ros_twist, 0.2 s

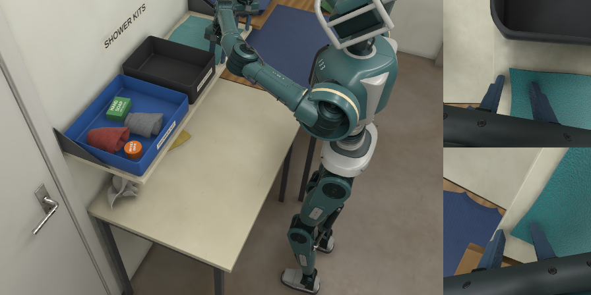R 534 -267 1139, 6 7 -100, 72 69 9, 40. L 542 -53 1136, 9 10 -99, 99 -14 8, 40. Base. Camera -87 1227 2255, 28 -59 -76, -91 -42 -1

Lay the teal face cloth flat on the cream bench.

right_twist: {linear: {x: 0.000, y: 0.000, z: -0.007}, angular: {x: 0.00, y: 0.00, z: 0.00}}
right_gripper: {position: 0.040}
left_twist: {linear: {x: 0.001, y: -0.001, z: -0.009}, angular: {x: 0.00, y: 0.00, z: 0.00}}
left_gripper: {position: 0.040}
cmd_vel: {linear: {x: 0.000, y: 0.000}, angular: {z: 0.00}}
